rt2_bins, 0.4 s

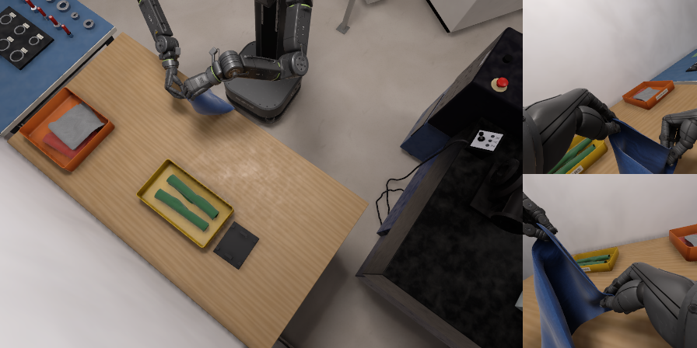R 642 39 936, 9 84 -53, 99 -10 0, 0, tips 13 34 105, 18 41 105, 3 41 106, -11 38 103, -23 40 92. L 663 102 1057, 26 -45 -85, -85 30 -43, 0, tips 14 -34 105, 19 -45 106, 3 -39 106, -10 -38 102, -24 -40 92. Base. Camera 1031 669 2095, -24 -16 -96, -55 83 0

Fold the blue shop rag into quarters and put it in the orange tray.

0 124 112 157 112 118 130 254 128 128 128 128 128 128 128 128 128 128 128 128 128 128 128 121 121 151 128 128 130 255 128 128 128 128 128 128 128 128 128 128 128 128 128 128 128 128 128 128
